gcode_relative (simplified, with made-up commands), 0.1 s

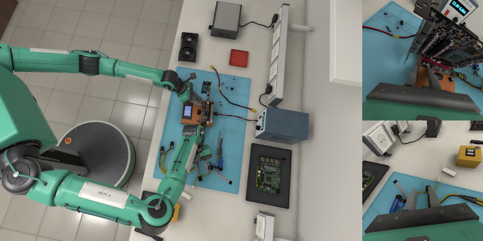R 556 -537 64, -21 -73 -65, -95 30 -3, 30. L 750 -243 43, 44 -60 -67, -59 -75 30, 28. Camera 446 -531 1116, 15 23 -96, 83 -56 0

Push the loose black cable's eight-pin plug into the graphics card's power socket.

T1 G91 G1 X-0.5 Y-0.2 Z0.0 A-0.1 B0.4 C-0.5 S29.8
T2 G91 G1 X0.0 Y0.0 Z0.0 A0.0 B0.0 C0.0 S28.0
